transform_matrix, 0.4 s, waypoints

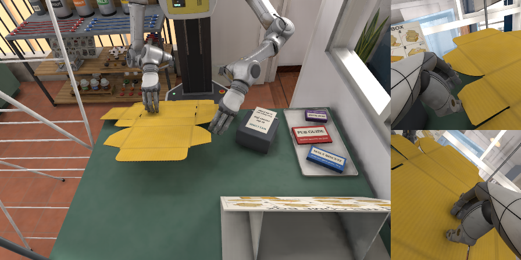R 668 -131 19, 40 1 -92, 92 0 40, 32, tips 15 26 135, 25 74 135, 6 74 135, -11 75 131. L 824 112 61, 25 -48 -84, -92 15 -36, 33, tips 14 -26 134, 25 -75 135, 7 -75 135, -11 -75 131. Base. Camera 1401 106 690, -66 -7 -75, -3 100 -7
right matrix: -0.004 0.918 0.397 0.668 1.000 0.002 0.005 -0.131 0.004 0.397 -0.918 0.019; gripper: 0.032; thumb: 0.015 0.026 0.135; index: 0.025 0.074 0.135; middle: 0.006 0.074 0.135; ring: -0.011 0.075 0.131
left matrix: -0.297 -0.922 0.250 0.824 -0.865 0.149 -0.480 0.112 0.405 -0.359 -0.841 0.061; gripper: 0.033; thumb: 0.014 -0.026 0.134; index: 0.025 -0.075 0.135; middle: 0.007 -0.075 0.135; ring: -0.011 -0.075 0.131
base: 0.000 0.000 0.000

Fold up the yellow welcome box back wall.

right matrix: 0.000 0.955 0.297 0.672 1.000 -0.001 0.002 -0.133 0.002 0.297 -0.955 0.011; thumb: 0.014 0.026 0.134; index: 0.026 0.075 0.136; middle: 0.006 0.075 0.135
left matrix: -0.226 -0.939 0.261 0.814 -0.877 0.079 -0.475 0.084 0.425 -0.336 -0.841 0.099; gripper: 0.032; thumb: 0.014 -0.027 0.134
base: 0.000 0.000 -0.001
